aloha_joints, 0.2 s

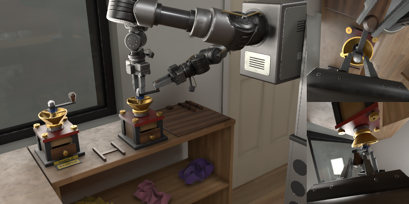R joints 74 -17 -106 83 -2 -33 -94, 433 362 232, 32 88 -34, -94 35 0, 30. L joints 125 62 -135 116 -71 8 -125, 429 450 230, 1 0 -100, -100 -10 -1, 35. Torso joints 802. Base. Camera -781 1090 674, 81 -47 -35, -52 -85 -5
[2.188, 1.080, -2.360, 2.031, -1.237, 0.143, -2.180, 0.32, 1.286, -0.298, -1.844, 1.441, -0.041, -0.577, -1.643, 0.28, 0.802, 0.000, 0.000, 0.000]

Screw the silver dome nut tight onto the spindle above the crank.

[2.197, 1.081, -2.357, 2.030, -1.244, 0.152, -2.182, 0.32, 1.287, -0.298, -1.843, 1.443, -0.043, -0.579, -1.641, 0.46, 0.803, 0.000, 0.000, 0.000]
